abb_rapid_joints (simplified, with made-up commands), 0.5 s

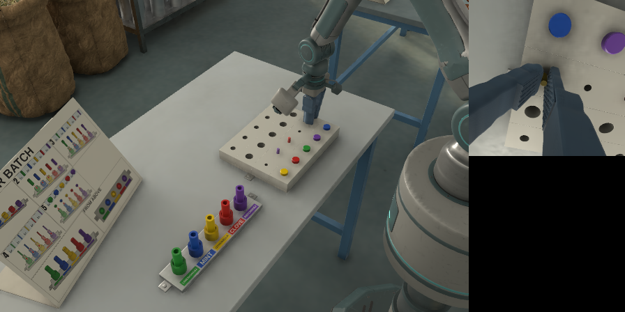R joints 29 42 113 0 25 -14, 466 -238 48, 0 0 -100, 26 97 0, 7. Torso joints 269. Base. Camera 220 849 929, 31 -66 -68, -92 -39 -4
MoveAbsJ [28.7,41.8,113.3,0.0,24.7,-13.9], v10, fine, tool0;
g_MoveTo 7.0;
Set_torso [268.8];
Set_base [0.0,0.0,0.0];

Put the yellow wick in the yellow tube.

MoveAbsJ [28.4,35.3,114.4,0.1,29.6,-13.6], v150, fine, tool0;
g_MoveTo 4.1;
Set_base [0.2,0.1,0.0];
